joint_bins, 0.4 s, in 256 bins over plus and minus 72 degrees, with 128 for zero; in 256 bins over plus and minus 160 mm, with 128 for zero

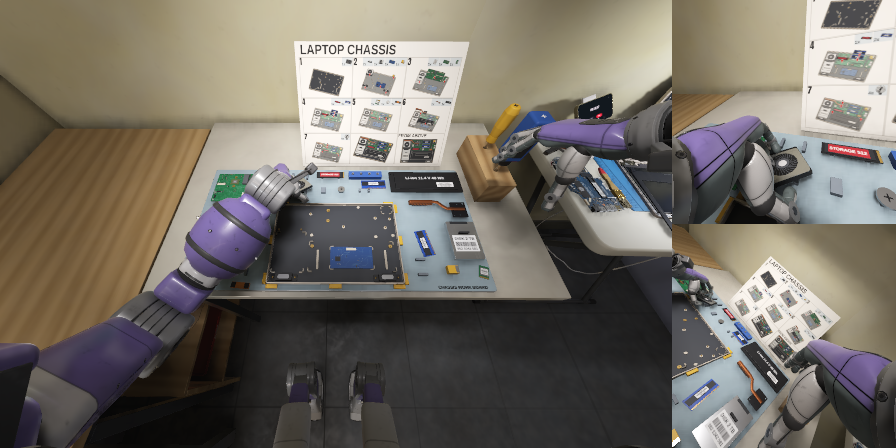R joints 62 97 -40 125 83 -46 16, 429 -334 205, 0 0 -100, 94 33 0, 96, tips 15 -12 123, 21 106 124, 4 106 125, -13 107 122. L joints 47 20 -35 102 -3 -74 82, 561 104 16, 24 -33 -91, -82 -57 -1, 35, tips 15 -13 111, 15 -82 112, 6 -44 74, -10 -40 66. Torso joints 408. Base. Head 0 60. Camera 161 0 511, 50 0 -87, 0 -100 0

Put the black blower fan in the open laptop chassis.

128 128 128 128 128 128 128 255 128 128 128 128 128 128 128 128 128 128 128 128 128 128 128 128 128 128 128 75 129 125 125 129 132 125 128 128 128 128 128 128 128 128 128 128 128 128
